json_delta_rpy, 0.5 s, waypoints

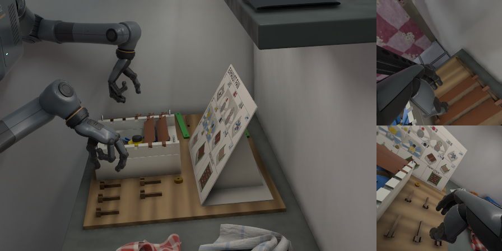R 355 -124 122, 1 -1 -100, 96 -28 1, 45, tips 17 16 123, 26 77 125, 6 77 124, -13 41 66. L 405 390 151, 42 0 -91, 91 0 42, 43, tips 17 -17 123, 26 -77 125, 6 -77 125, -13 -40 66. Base. Camera 496 -1497 741, 5 93 -36, 100 -8 -5

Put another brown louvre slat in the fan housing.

{"right": {"position": {"x": 0.2, "y": 0.2, "z": -0.1}, "grip": 0.47, "thumb": {"thumb_x": 0.1, "thumb_y": 0.0, "thumb_z": 0.0}, "index": {"index_x": 0.2, "index_y": 0.8, "index_z": -0.8}, "middle": {"middle_x": 0.0, "middle_y": 0.2, "middle_z": -0.2}, "ring": {"ring_x": -0.1, "ring_y": 0.0, "ring_z": 0.1}}, "left": {"position": {"x": 1.3, "y": 1.1, "z": -89.3}, "rotation": {"roll": -0.1, "pitch": -0.1, "yaw": 0.0}, "thumb": {"thumb_x": 0.1, "thumb_y": -0.6, "thumb_z": 0.0}, "index": {"index_x": -0.1, "index_y": -0.6, "index_z": 0.0}, "middle": {"middle_x": 0.0, "middle_y": 0.6, "middle_z": -0.2}, "ring": {"ring_x": -0.2, "ring_y": -0.1, "ring_z": -0.6}}}
